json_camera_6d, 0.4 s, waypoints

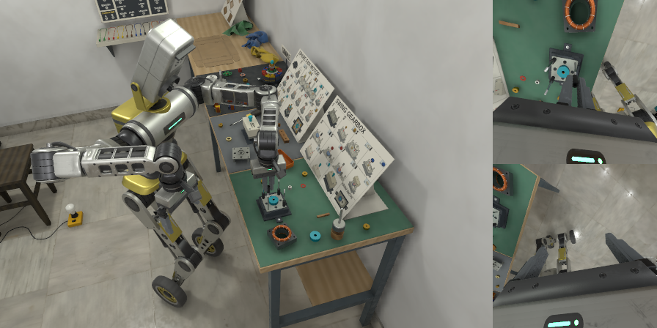R -178 141 995, 5 74 67, -50 60 -62, 110. L 77 80 1245, 5 74 67, -98 18 -13, 11. Base. Camera 1055, -5 -74 -67
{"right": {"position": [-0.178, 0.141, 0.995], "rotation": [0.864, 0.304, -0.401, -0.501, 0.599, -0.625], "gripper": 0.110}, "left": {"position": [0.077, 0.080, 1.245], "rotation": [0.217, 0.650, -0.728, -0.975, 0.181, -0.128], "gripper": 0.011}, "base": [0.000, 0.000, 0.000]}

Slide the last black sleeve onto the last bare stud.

{"right": {"position": [-0.178, 0.141, 0.995], "rotation": [0.864, 0.304, -0.401, -0.501, 0.599, -0.625], "gripper": 0.110}, "left": {"position": [0.078, 0.111, 1.274], "rotation": [0.217, 0.650, -0.728, -0.975, 0.182, -0.129], "gripper": 0.000}, "base": [0.000, 0.000, 0.000]}
